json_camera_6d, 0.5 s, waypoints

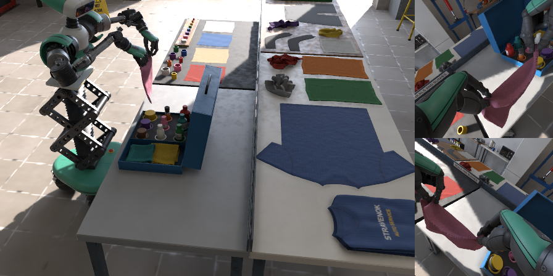R -356 -401 2142, 1 66 75, 99 -11 9, 0, tips 14 40 125, 22 51 126, 8 52 126, -10 43 56, -22 42 51. L -331 -487 2306, -5 92 39, -91 -21 36, 0, tips 14 -39 125, 25 -51 126, 1 -51 125, -10 -43 56, -22 -42 51. Base. Camera 2002, 0 -81 -58
{"right": {"position": [-0.356, -0.401, 2.142], "rotation": [-0.140, -0.744, 0.653, 0.990, -0.112, 0.085], "gripper": 0.000, "thumb": [0.014, 0.040, 0.125], "index": [0.022, 0.051, 0.126], "middle": [0.008, 0.052, 0.126], "ring": [-0.010, 0.043, 0.056], "little": [-0.022, 0.042, 0.051]}, "left": {"position": [-0.331, -0.487, 2.306], "rotation": [-0.412, 0.334, -0.848, -0.910, -0.206, 0.360], "gripper": 0.000, "thumb": [0.014, -0.039, 0.125], "index": [0.025, -0.051, 0.126], "middle": [0.001, -0.051, 0.125], "ring": [-0.010, -0.043, 0.056], "little": [-0.022, -0.042, 0.051]}, "base": [0.000, 0.000, 0.000]}

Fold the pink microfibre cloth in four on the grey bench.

{"right": {"position": [-0.356, -0.401, 2.142], "rotation": [-0.140, -0.744, 0.653, 0.990, -0.111, 0.085], "gripper": 0.000, "thumb": [0.018, 0.069, 0.112], "index": [0.019, 0.035, 0.119], "middle": [0.005, 0.039, 0.119], "ring": [-0.010, 0.043, 0.055], "little": [-0.021, 0.042, 0.051]}, "left": {"position": [-0.331, -0.487, 2.306], "rotation": [-0.411, 0.334, -0.848, -0.910, -0.206, 0.360], "gripper": 0.000, "thumb": [0.018, -0.067, 0.112], "index": [0.021, -0.038, 0.120], "middle": [0.005, -0.039, 0.119], "ring": [-0.010, -0.043, 0.056], "little": [-0.021, -0.042, 0.051]}, "base": [0.000, 0.000, 0.000]}
